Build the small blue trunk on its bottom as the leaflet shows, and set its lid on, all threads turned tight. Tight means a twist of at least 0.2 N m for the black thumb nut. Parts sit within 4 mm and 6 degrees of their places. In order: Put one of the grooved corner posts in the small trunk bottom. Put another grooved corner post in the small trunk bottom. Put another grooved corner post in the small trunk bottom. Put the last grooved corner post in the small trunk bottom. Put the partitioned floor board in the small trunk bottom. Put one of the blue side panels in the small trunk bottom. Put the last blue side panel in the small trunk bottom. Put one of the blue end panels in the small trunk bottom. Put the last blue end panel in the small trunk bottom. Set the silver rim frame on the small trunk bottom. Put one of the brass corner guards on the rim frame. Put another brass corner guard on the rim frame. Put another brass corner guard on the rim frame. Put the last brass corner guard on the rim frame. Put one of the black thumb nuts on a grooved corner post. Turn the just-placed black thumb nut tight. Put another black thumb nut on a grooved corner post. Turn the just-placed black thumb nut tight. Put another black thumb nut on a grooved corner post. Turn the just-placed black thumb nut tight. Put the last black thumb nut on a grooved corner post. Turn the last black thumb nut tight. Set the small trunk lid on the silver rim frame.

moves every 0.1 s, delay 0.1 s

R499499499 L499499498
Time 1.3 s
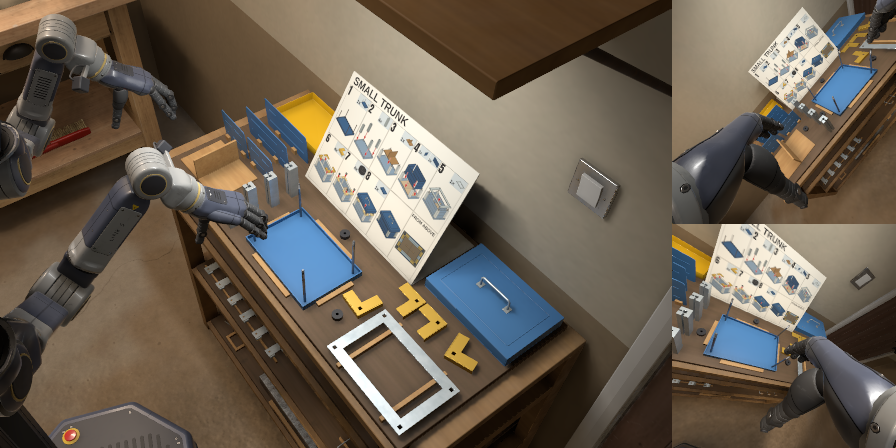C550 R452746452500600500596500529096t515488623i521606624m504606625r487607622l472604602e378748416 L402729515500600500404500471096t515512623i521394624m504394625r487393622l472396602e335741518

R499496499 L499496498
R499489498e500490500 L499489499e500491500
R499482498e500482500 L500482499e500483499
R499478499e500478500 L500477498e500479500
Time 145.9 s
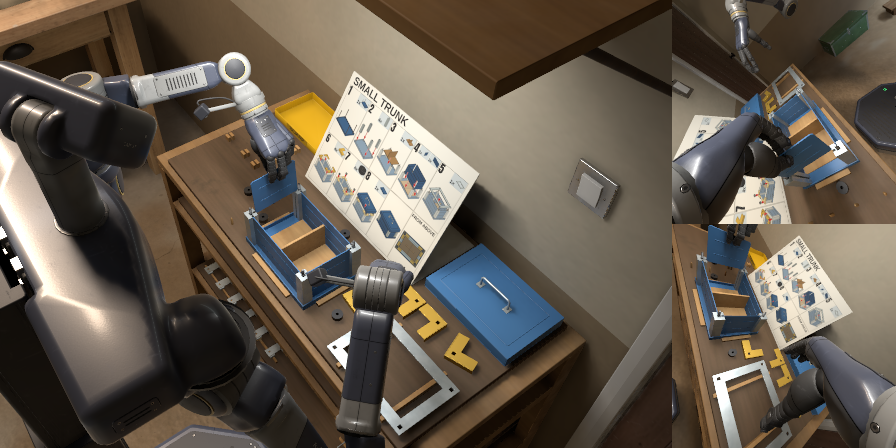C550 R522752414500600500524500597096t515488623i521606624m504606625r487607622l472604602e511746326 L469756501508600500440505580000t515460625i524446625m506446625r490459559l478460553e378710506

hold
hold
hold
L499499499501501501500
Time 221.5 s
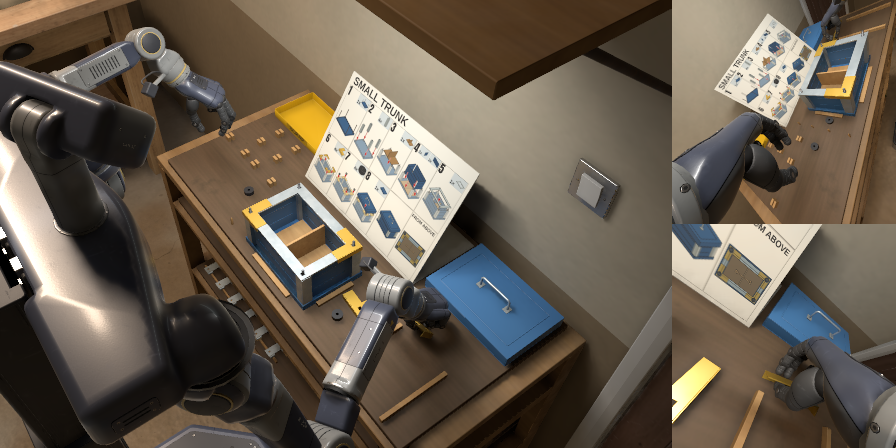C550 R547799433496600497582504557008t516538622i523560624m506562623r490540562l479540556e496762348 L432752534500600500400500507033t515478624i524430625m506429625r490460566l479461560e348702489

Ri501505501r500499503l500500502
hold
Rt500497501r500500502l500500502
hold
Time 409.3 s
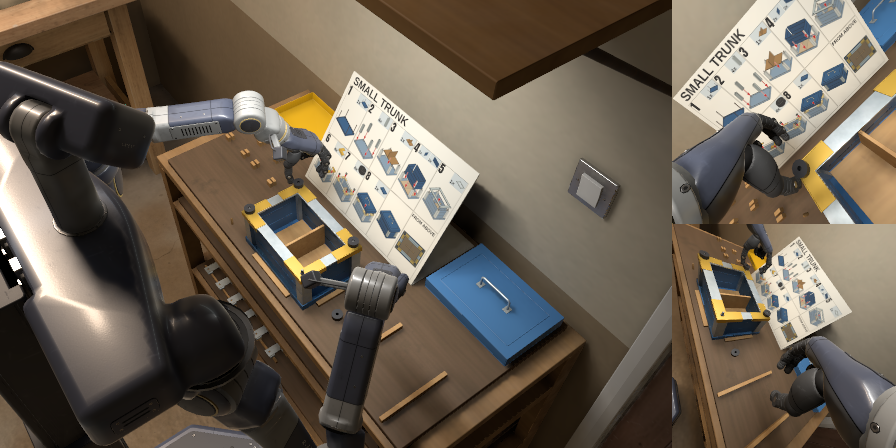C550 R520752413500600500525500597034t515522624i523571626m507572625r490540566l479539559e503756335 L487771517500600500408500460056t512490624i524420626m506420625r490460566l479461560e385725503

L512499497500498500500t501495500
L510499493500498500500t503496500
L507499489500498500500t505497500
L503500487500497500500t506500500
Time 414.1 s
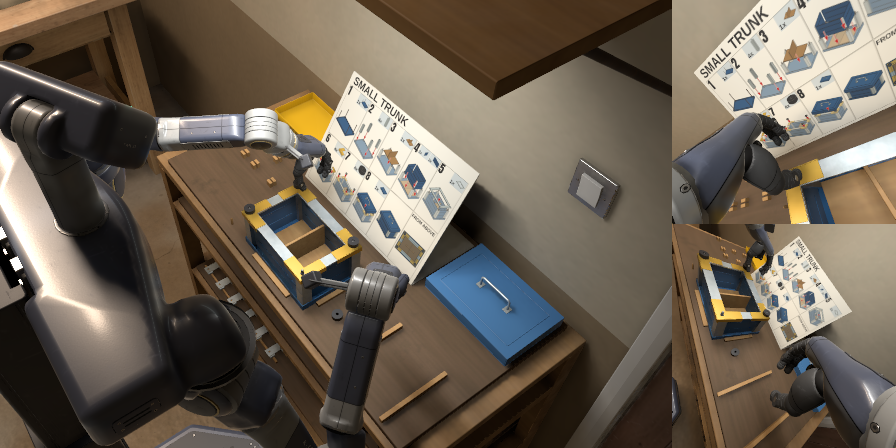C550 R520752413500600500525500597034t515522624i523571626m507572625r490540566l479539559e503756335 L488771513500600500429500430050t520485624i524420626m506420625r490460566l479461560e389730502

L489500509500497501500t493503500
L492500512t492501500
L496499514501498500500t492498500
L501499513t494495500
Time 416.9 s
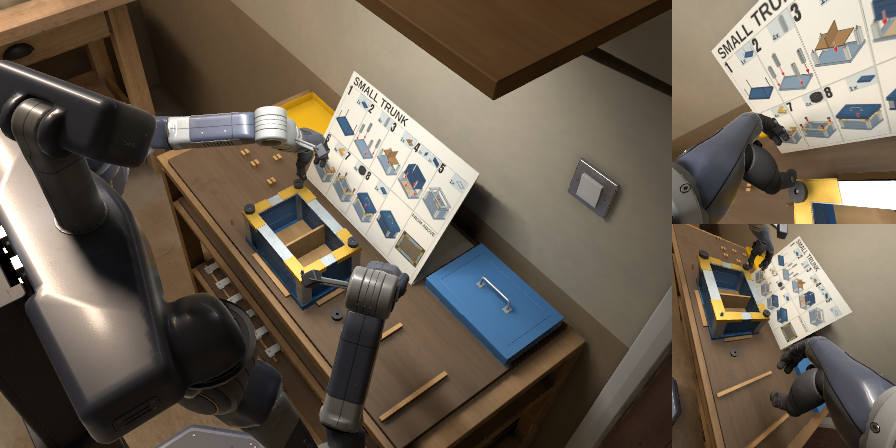C550 R520752413500600500525500597034t515522624i523571626m507572625r490540566l479539559e503756335 L489771519500600500447500415044t514479624i524420626m506420625r490460566l479461560e397730502

L494500486500498500500t504507501
L489500489500497500500t501510501
L482501486t498510501
L479500484500498500500t496507500e485504496
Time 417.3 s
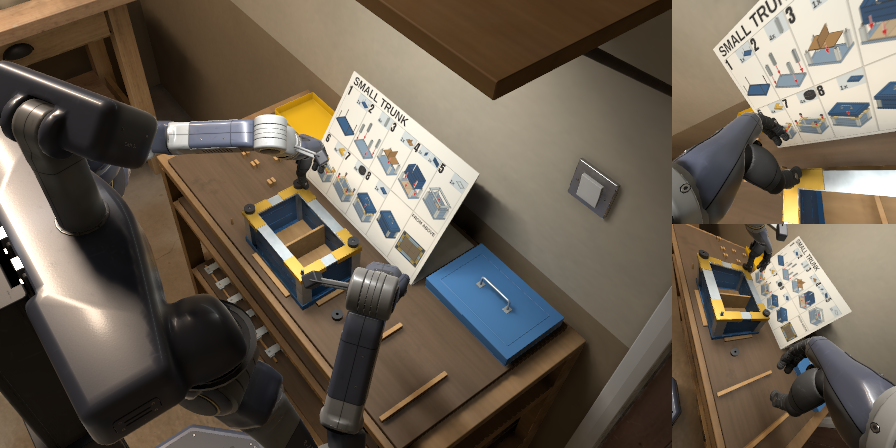C550 R520752413500600500525500597034t515522624i523571626m507572625r490540566l479539559e503756335 L487771514500600500450500413048t521483624i524420626m506420625r490460566l479461560e396731501

L485499489t496503500
L495499495t497499500
Lt498498500
hold
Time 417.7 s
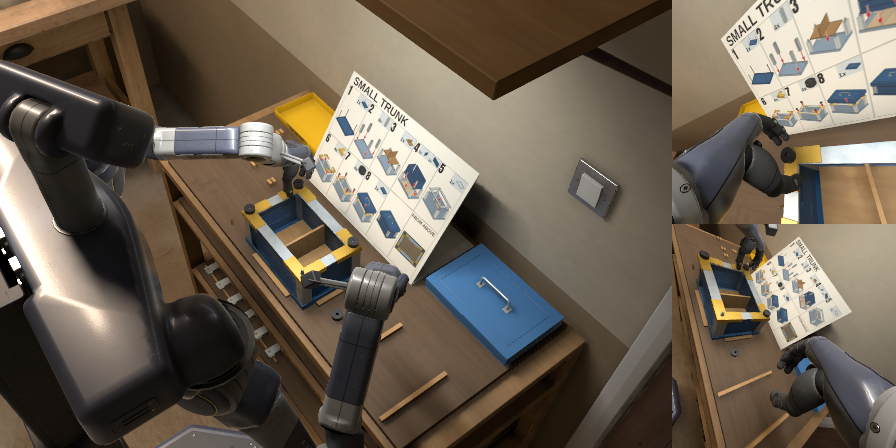C550 R520752413500600500525500597034t515522624i523571626m507572625r490540566l479539559e503756335 L481771510500600500452500412054t516488624i524420626m506420625r490460566l479461560e391733500

hold
hold
L500499513
L502498525
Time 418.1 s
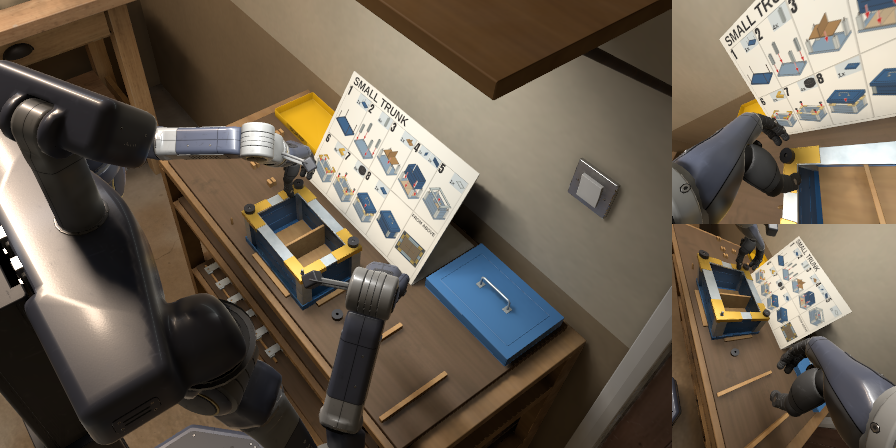C550 R520752413500600500525500597034t515522624i523571626m507572625r490540566l479539559e503756335 L482771510500600500452500412053t515487624i524420626m506420625r490460566l479461560e391732500

L501499523
L501499514
L505499511t500494500
L509499509t501493500
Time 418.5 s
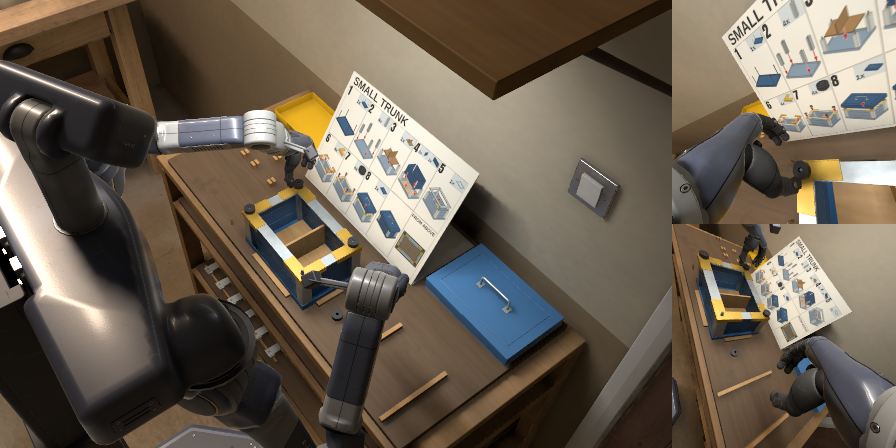C550 R520752413500600500525500597034t515522624i523571626m507572625r490540566l479539559e503756335 L482771519499600500452499412057t513492624i524420626m506420625r490460566l479461560e392731501

L513499505t503492500e511495504
L514499499t505492500e513496504
L512500492t506494500e512499502
L509500487t506498501
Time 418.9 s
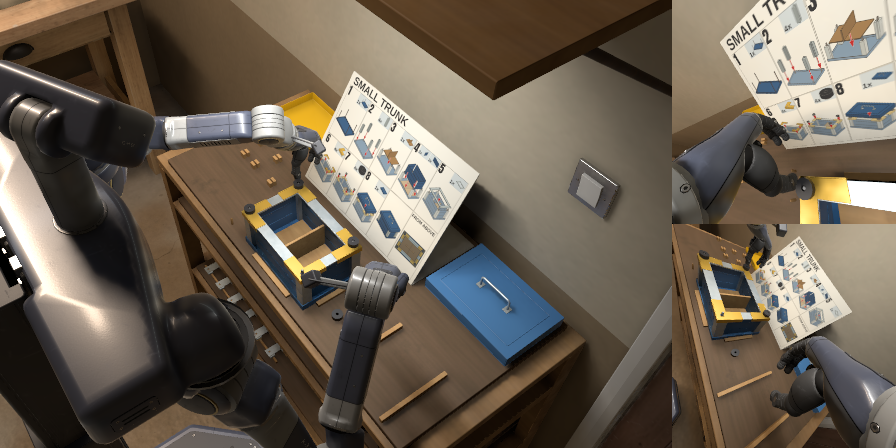C550 R520752413500600500525500597034t515522624i523571626m507572625r490540566l479539559e503756335 L487771522500600500452500412049t512484624i524420626m506420625r490460566l479461560e395729502

L503499485t504501501
L498499484t503504501
L494500488t500505500
L491500492t498508500
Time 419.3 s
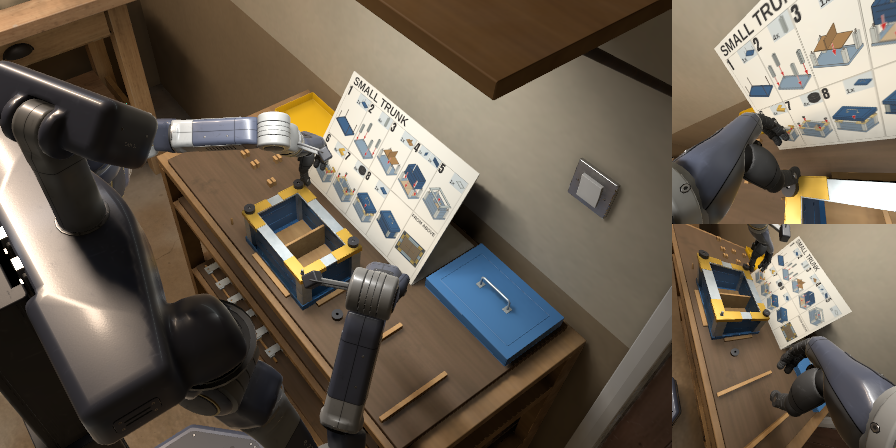C550 R520752413500600500525500597034t515522624i523571626m507572625r490540566l479539559e503756335 L489771516500600500452500412045t519480624i524420626m506420625r490460566l479461560e398730502

L488500497t497506500
L487500501t495507500
L487499505t494505500
L489500509t493502500
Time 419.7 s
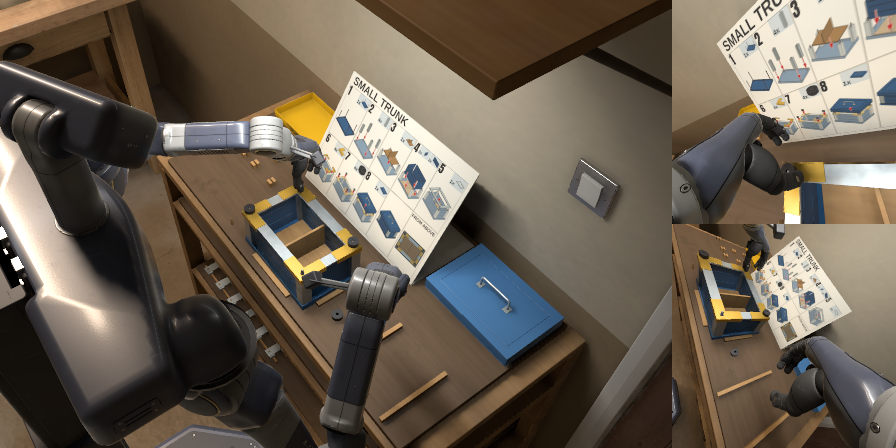C550 R520752412500600500525500597034t515522624i523571626m507572625r490540566l479539559e503756335 L484771514500600500452500412055t520490625i524420626m506420625r490460566l479461560e393732501

L493500512t493498500e493496501
L499499513t495496500e498495502
L504499511t497494500e504496503
L509500507t500495500e509497503
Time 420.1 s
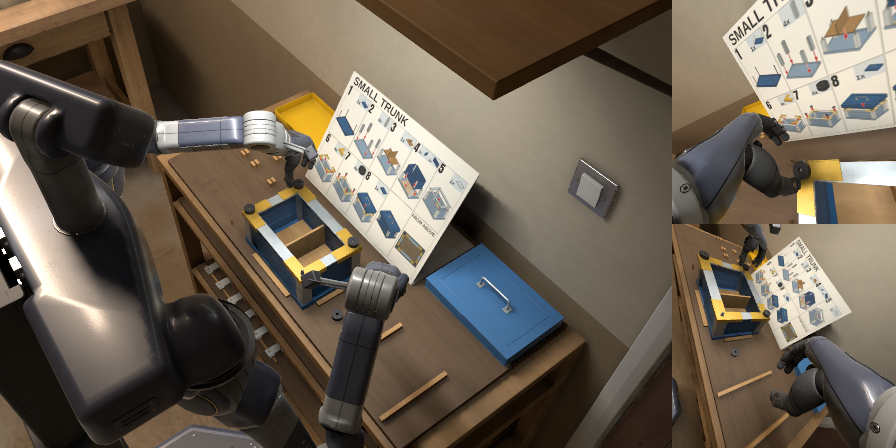C550 R520752413500600500525500597034t515522624i523571626m507572625r490540566l479539559e503756335 L482771520500600500452500412056t511491624i524420626m506420625r490460566l479461560e391730501

L512499504t502495500
L513499499t504496500
L511499493t506497500
L508500488t507499500
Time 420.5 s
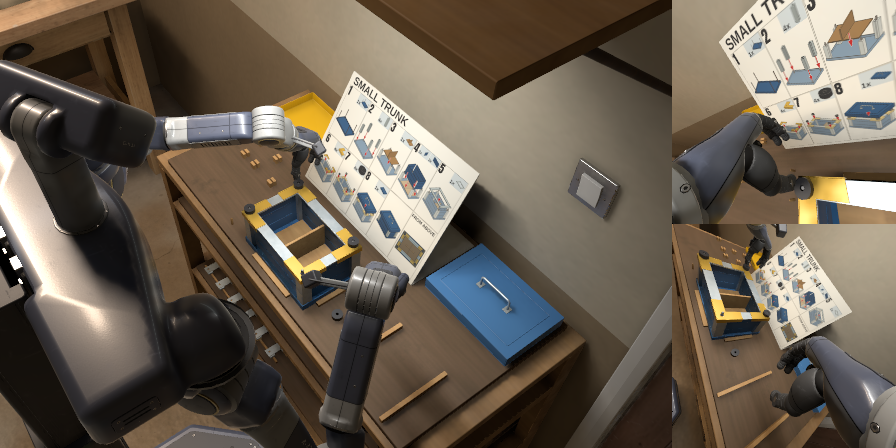C550 R520752413500600500525500597034t515522624i523571626m507572625r490540566l479539559e503756335 L487771522500600500452500412051t509485624i524420626m506420625r490460566l479461560e395729502

L504500484t508503500
L500500483t507506500
L494500485t505509501
L489500488t501510501
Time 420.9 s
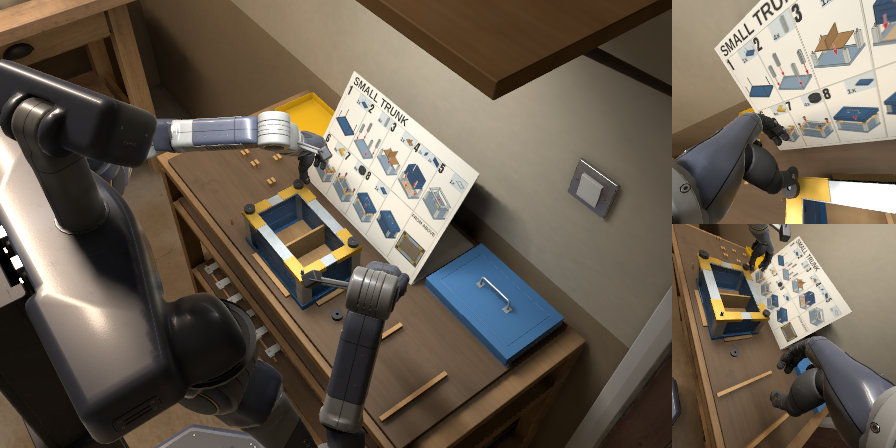C550 R520752413500600500525500597034t515522624i523571626m507572625r490540566l479539559e503756335 L489771516500600500452500412045t519480623i524420626m506420625r490460566l479461560e397731502

L482500487t499508501e486503498
L478500484t497506500e483503497
L486500488t497501500
Lt497497500
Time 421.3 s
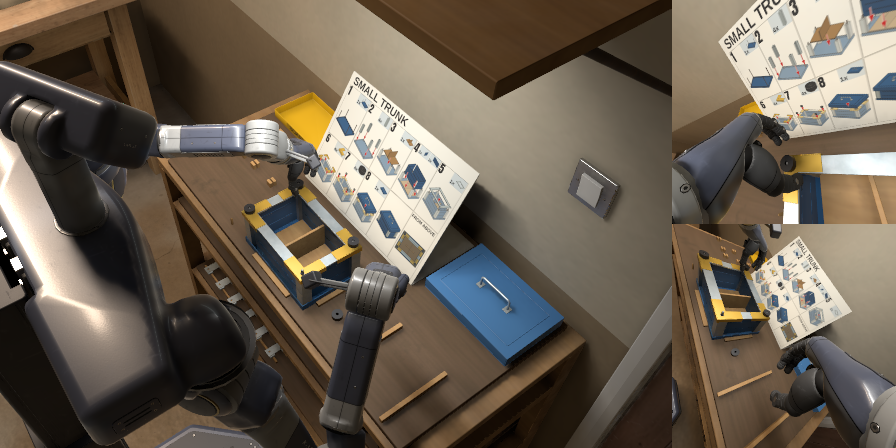C550 R520752413500600500525500597034t515522624i523571626m507572625r490540566l479539559e503756335 L482771511500600500452500412055t518490624i524420626m506420625r490460566l479461560e392732501

L499500499500500500500
hold
hold
L501499512
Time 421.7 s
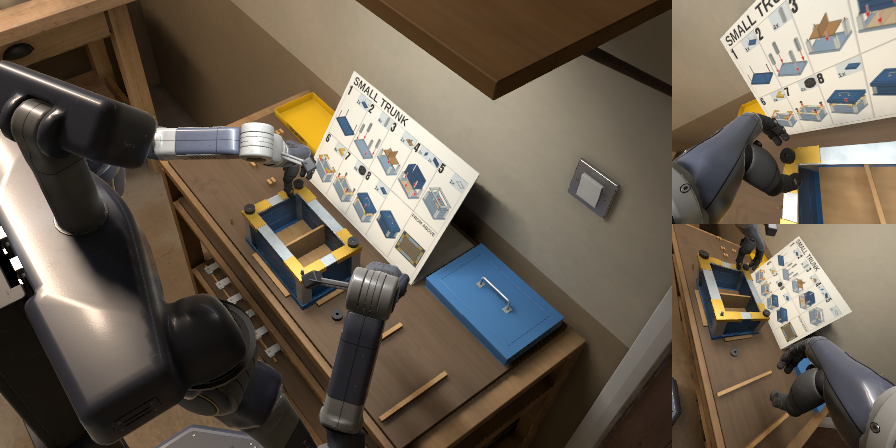C550 R520752413500600500525500597034t515522624i523571626m507572625r490540566l479539559e503756335 L481772510500600500452500412052t515487624i524420626m506420625r490460566l479461560e391733500

L502499524
L501499522
L501499515
L505499511t501495500
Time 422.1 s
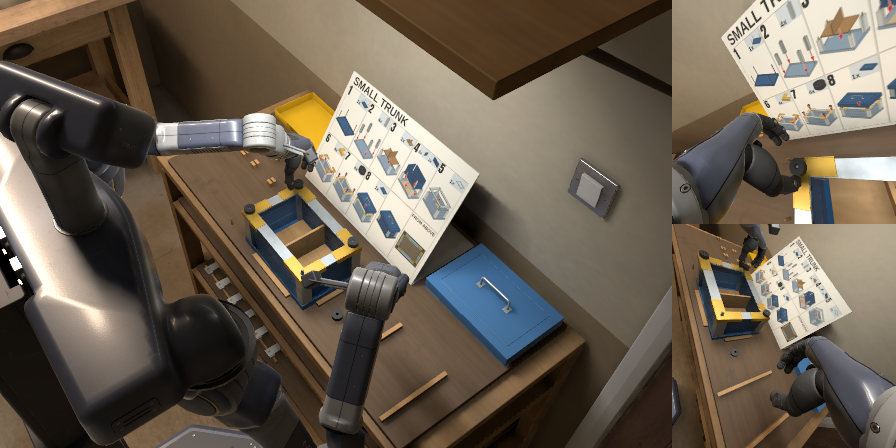C550 R520752413500600500525500597034t515522624i523571626m507572625r490540566l479539559e503756335 L482772518500600500452500412056t514491624i524420626m506420625r490460566l479461560e391731501

L510499508
L513499504t503493500e512495504
L514499499t505493500
L512499492t507495500
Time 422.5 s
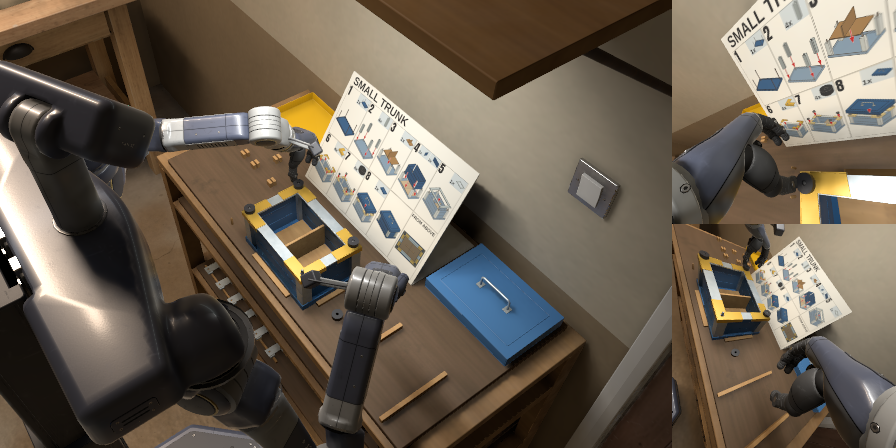C550 R520752413500600500525500597034t515522624i523571626m507572625r490540566l479539559e503756335 L486771522500600500452500412051t510486624i524420626m506420625r490460566l479461560e395729502

L509500487t507499500
L504500484t506502500
L499500484t503504501
L494500487t501506501
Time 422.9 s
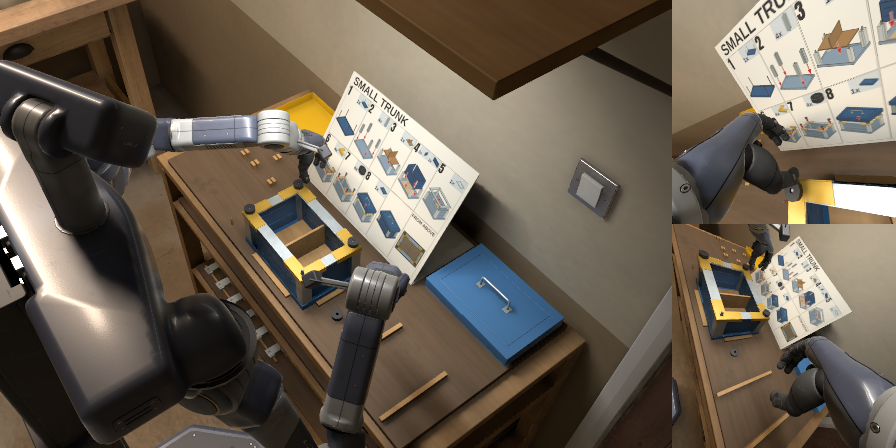C550 R520752413500600500525500597034t515522624i523571626m507572625r490540566l479539559e503756335 L489771518500600500452500412045t517480624i524420626m506420625r490460566l479461560e397730502

L489500490t499506501
L483500488t498505500e487502498
L479499484t496504500e484502497
L486499488t496501500
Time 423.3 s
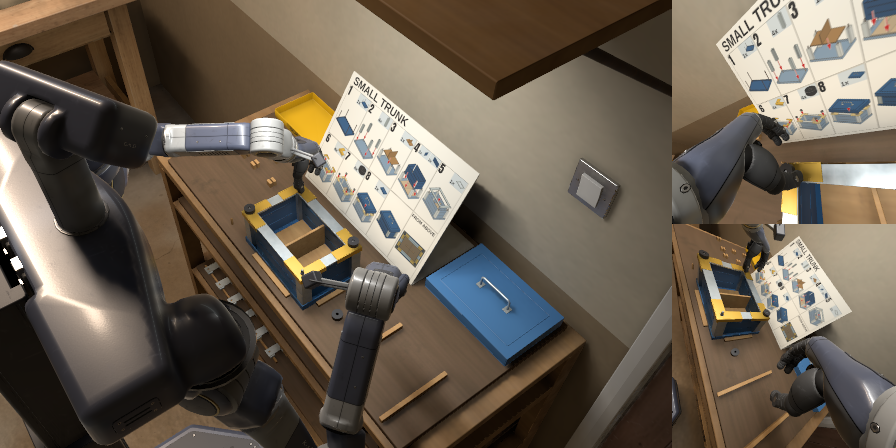C550 R520752413500600500525500597034t515522624i523571626m507572625r490540566l479539559e503756335 L485772513500600500452500412052t519487625i524420626m506420625r490460566l479461560e394732501

hold
Lt499499500
hold
hold
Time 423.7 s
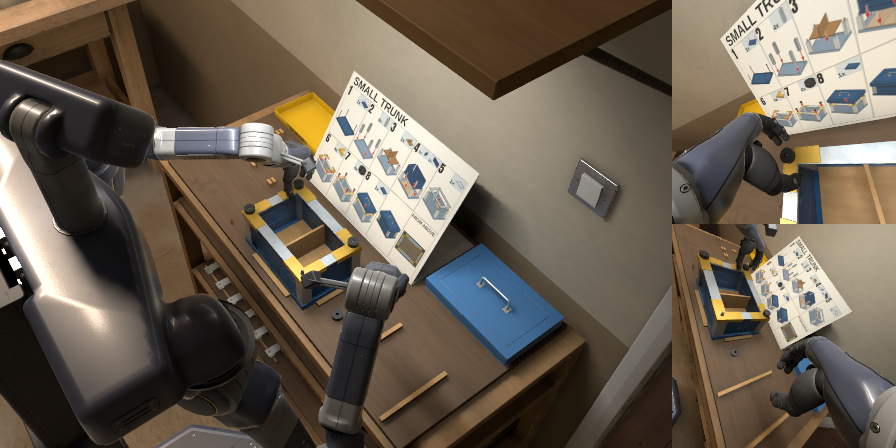C550 R520752413500600500525500597034t515522624i523571626m507572625r490540566l479539559e503756335 L481772510500600500452500412053t515488625i524420626m506420625r490460566l479461560e391732500

L498499499
Lt500495500i500505500m500505500
hold
Li500505500m500505500
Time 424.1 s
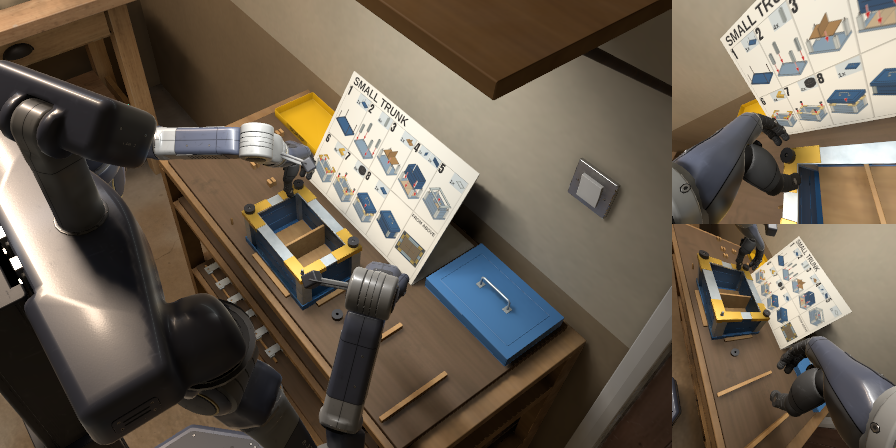C550 R520752413500600500525500597034t515522624i523571626m507572625r490540566l479539559e503756335 L481772510500600500452500412051t515487625i524420626m506420625r490460566l479461560e391732500

Lt500495500i500506500m500505500
Lm500504500
Lt500496500
Lt500496499i500503499m500502499
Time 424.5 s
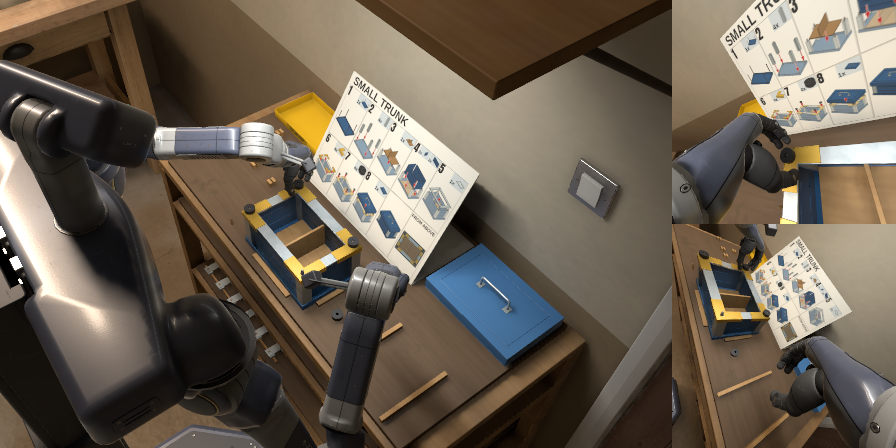C550 R520752413500600500525500597034t515522624i523571626m507572625r490540566l479539559e503756335 L481772510500600500452500412036t515480625i524429626m506428625r490460566l479461560e391732500

Lt500488498i499505499m500506499r500500498l500499498
Lt499495500i500506500m500504500r500499500l501500500
Lm500503501r500500501
Lt500499501i500504501m500503501r500500501l500500501
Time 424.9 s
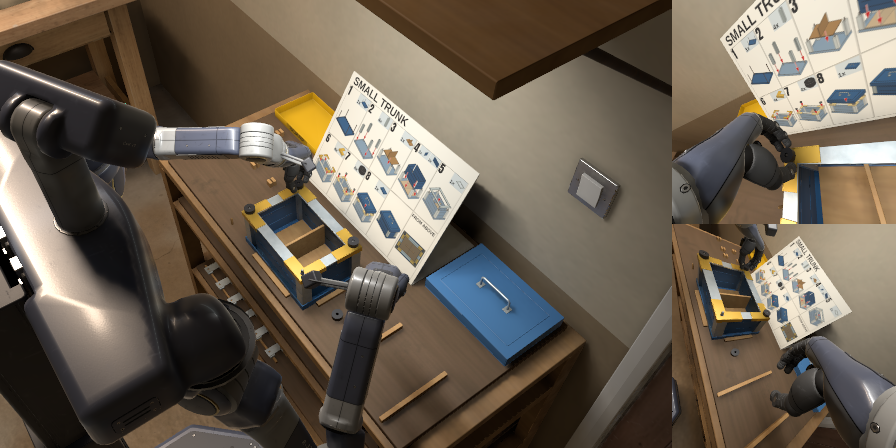C550 R520752413500600500525500597034t515522624i523571626m507572625r490540566l479539559e503756335 L481772510500600500452500412024t515473624i524434625m506432625r490460566l479461559e391732500

Lt500496500i500505500m500504500
Lt500495500i500506500m500505500
Lt500495500i500501499m500505500
Lt500501500m500505500
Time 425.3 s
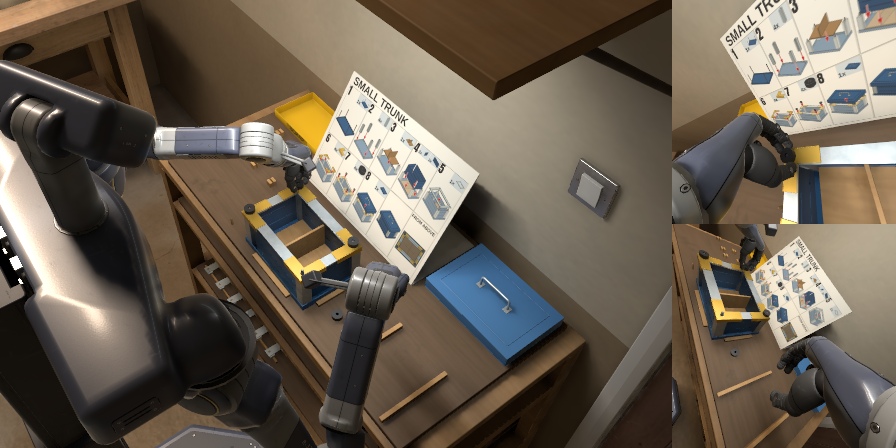C550 R520752413500600500525500597034t515522624i523571626m507572625r490540566l479539559e503756335 L481772510500600500452500412019t515471625i524437626m506437626r490460566l478461559e391732500

Lt501489497i499508498m500504498r500500499l501500499
Lt502480493i498514497m500508496r500500497l501500497
Lt502477492i498514496m500509495
L499499499500505500500t502480493m499508496r500500497
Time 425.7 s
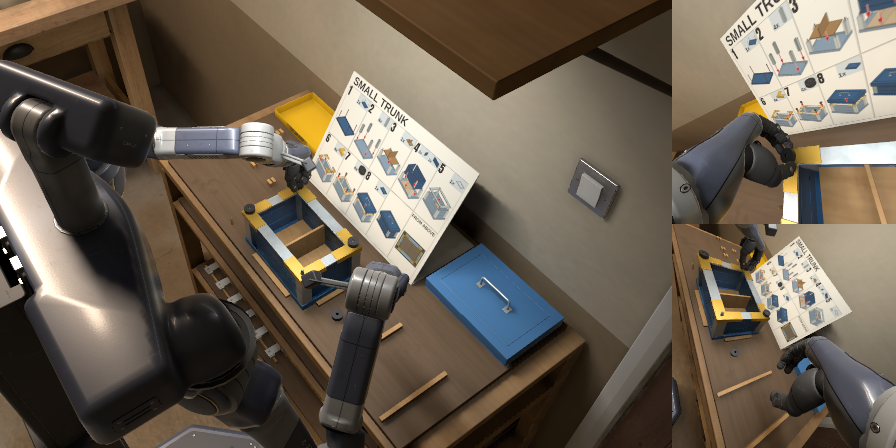C550 R520752413500600500525500597034t515522624i523571626m507572625r490540566l479539559e503756335 L481772510500600500452500412016t514469624i524438626m507438625r490460564l479461557e391732500

L499499499500514500500r500500497l501500498
L499499499500526500500l501500498
L499499499500537500500t503479493r500500497l500500498e473484502
L499500499500542500500t503477491i497514495m500509496r500500497l500500498
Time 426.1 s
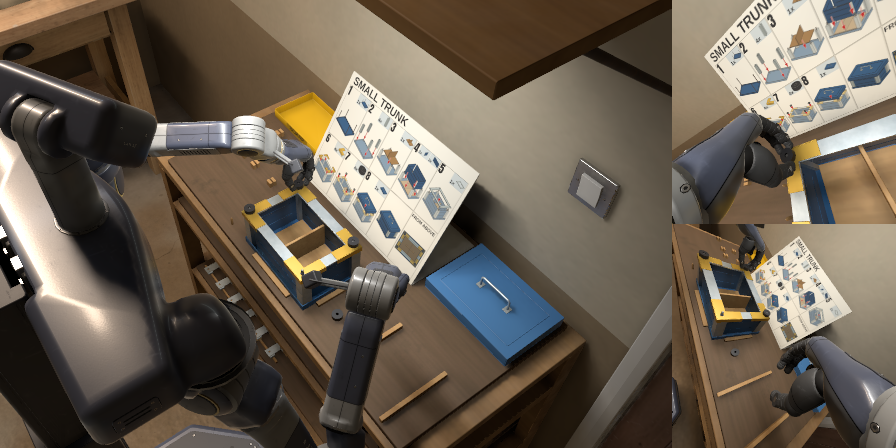C550 R520752413500600500525500597034t515522624i523571626m507572625r490540566l479539559e503756335 L481772510500600500429500430016t514469624i524438626m505438625r490460561l479461555e385731500

L499500499500542500500t504474490i497516494m500510495l500500498
L499500499499540500500t504473489i497517494m500511495r500499497l500499498
L499500500499539500500l500499498e499481508
L499499500500539500500
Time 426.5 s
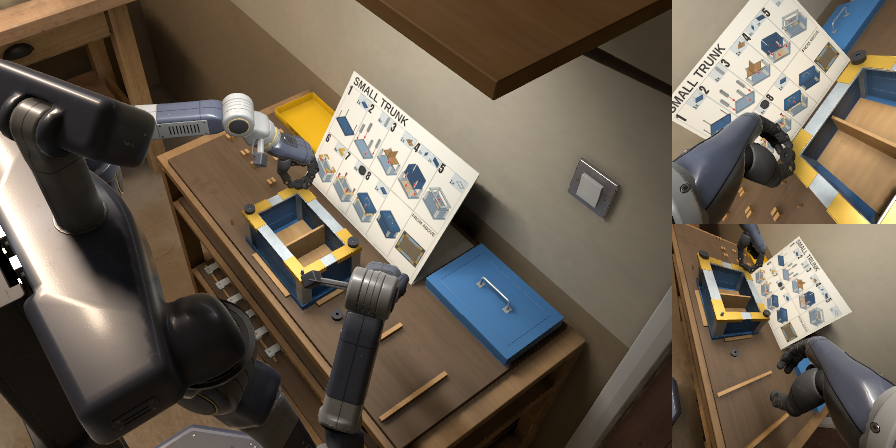C550 R520752413500600500525500597034t515522624i523571626m507572625r490540566l479539559e503756335 L481772510499600500400499493015t515468624i524438626m505438624r490459558l479460552e378720503

L500499500500541499500
L500499500499542499500r499499499l500499499
L500499499500536500500e526500506
L500499499500529500500
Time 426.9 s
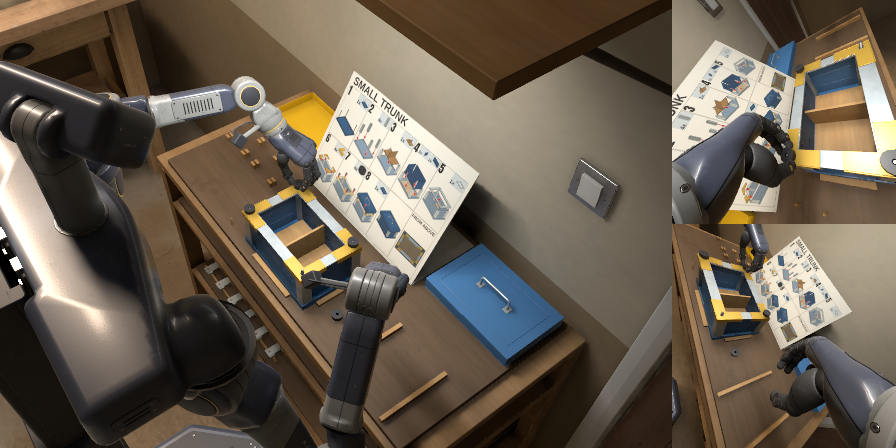C550 R520752413500600500525500597034t515522624i523571626m507572625r490540566l479539559e503756335 L481772511500600500413500550015t516468624i525437626m506439624r490459557l478459551e386720505

L500499499500518500500t502474489r500498499l500499500
hold
hold
L499498499500490500500t501478492i497514495m500508497
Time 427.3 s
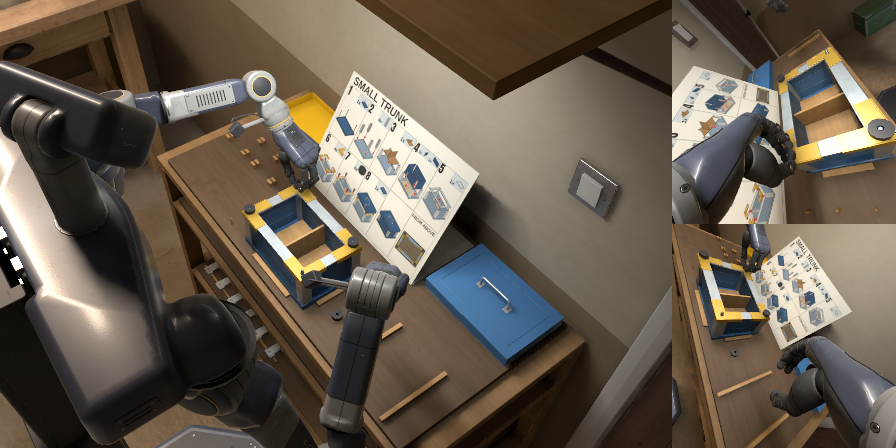C550 R520752413500600500525500597034t515522624i523571626m507572625r490540566l479539559e503756335 L481772511500600500422500563015t516468624i525437626m506439624r490457556l478458551e390720506

L498498498500479500500t500492498i499506499m500503499e483499497
L498498498500469500500t501501500i500499500m500499500r500501500
L499498498501460500500t502502500i500498500m500499499
L499499498501458500500t502503500i500497500m500498499e480501494
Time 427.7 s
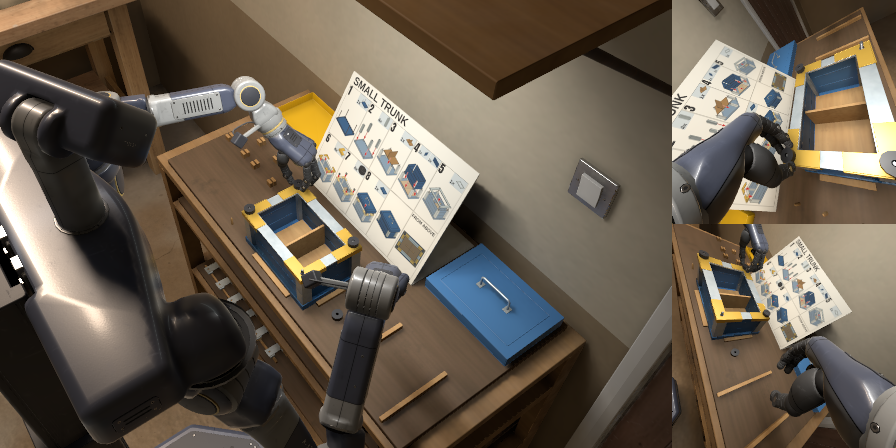C550 R520752413500600500525500597034t515522624i523571626m507572625r490540566l479539559e503756335 L481772510500600500402500522019t515471624i525436626m506436625r490458556l478458551e380719504

L499500498500459500500t501503500i500496500m500497500e490519489
L500500498500458500500t500507500i500492499m500493500r500501502l501502503e500539483
L500499499500456500500t499506500i499494499m500492500r500502506l500501503
L500499500500455500500m500495500r500500505l500501504
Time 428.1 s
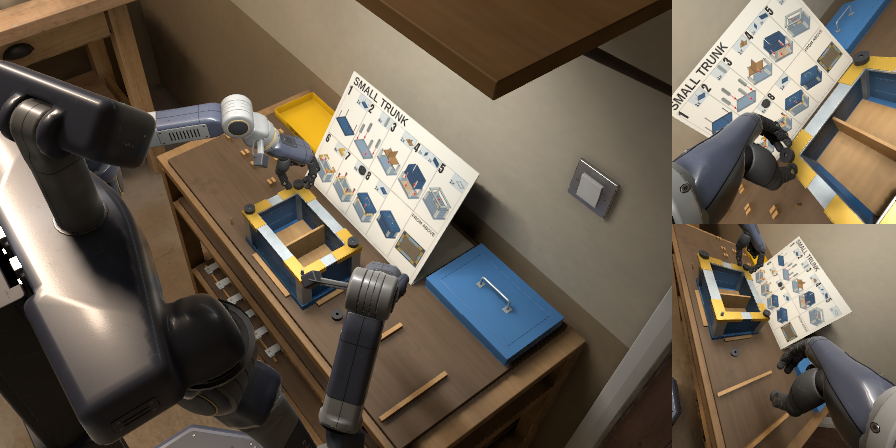C550 R520752413500600500525500597034t515522624i523571626m507572625r490540566l479539559e503756335 L481772510500600500409500459032t516476624i524429625m506429625r490459558l478459553e379731498

L500499500501455500500t499497500i499504500m501502500r500501508l501502507
L500500499501461500500t499494500i500505500
L500501498500469500500i500505500m500504500
L499501498500482501500t500496500i500505500m500504500l500500501
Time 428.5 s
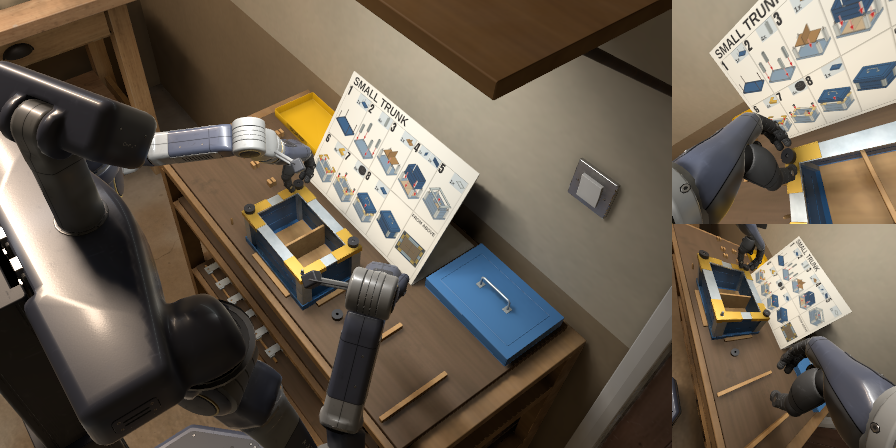C550 R520752413500600500525500597034t515522624i523571626m507572625r490540566l479539559e503756335 L481771510501600500447501415025t515473624i524433625m506431625r490460566l479461560e390738496

Lt500496500i500505500m500504500
L499500499500506501500i500505500m500504500
L498500500500517501500t500497500i500501500m500504500
L498500500500529500500t500501500m500504500e476489502
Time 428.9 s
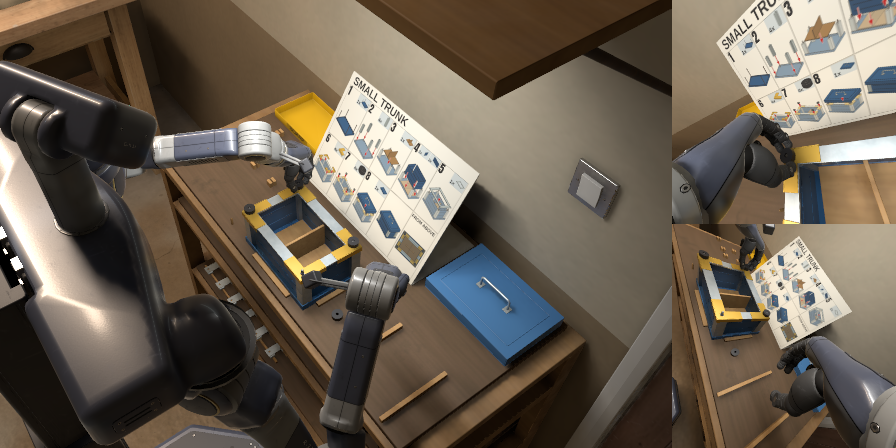C550 R520752413500600500525500597034t515522624i523571626m507572625r490540566l479539559e503756335 L481772510500600500441500419019t515470625i524436626m506435625r490460566l479461560e388738496

L498500499500539500500t500493498i499506498m500502499r500500499l500500499
L498500499500544500500t501482494i498511497m500506497r500500497l500500498
L499500499499545500500t502472489i498516495m499511495l501500497
L499499499499545500500m499512495r500500497
